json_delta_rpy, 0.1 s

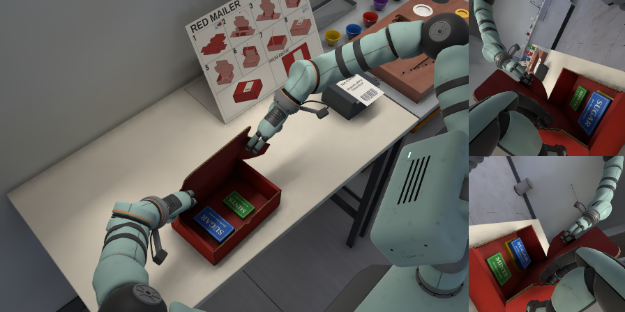R 540 -127 164, 30 17 -94, -10 98 15, 30, tips 13 18 104, 18 60 105, 4 60 105. L 540 126 163, 30 -17 -94, 9 98 -15, 30, tips 12 -18 104, 17 -61 105, 3 -61 105. Base. Camera 55 438 1116, 42 -42 -80, -72 -70 -1

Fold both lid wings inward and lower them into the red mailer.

{"right": {"grip": 0.31, "thumb": {"thumb_x": 0.0, "thumb_y": 4.2, "thumb_z": 0.0}, "index": {"index_x": -0.8, "index_y": -4.5, "index_z": -0.5}, "middle": {"middle_x": 0.0, "middle_y": -3.8, "middle_z": -0.4}}, "left": {"grip": 0.31, "thumb": {"thumb_x": 0.1, "thumb_y": -5.2, "thumb_z": 0.0}, "index": {"index_x": 0.0, "index_y": 3.1, "index_z": 0.0}, "middle": {"middle_x": 0.0, "middle_y": 3.7, "middle_z": -0.4}}}
